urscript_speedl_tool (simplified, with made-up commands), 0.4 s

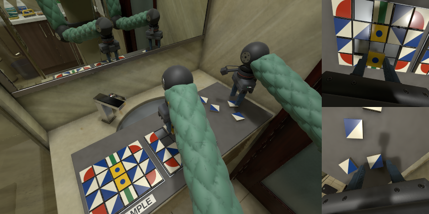R 331 453 506, 0 100 0, 3 0 100, 54. L 40 446 345, 0 100 0, -88 0 -48, 39. Camera 510, -2 70 71, 100 3 0

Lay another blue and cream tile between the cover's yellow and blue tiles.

right: speedl(in_tool([0.001, 0.001, 0.001, 0.00, 0.00, 0.00]), a=5)
right: rq_move(130)
left: speedl(in_tool([0.029, 0.001, 0.009, 0.00, 0.00, -0.17]), a=5)
left: rq_move(174)
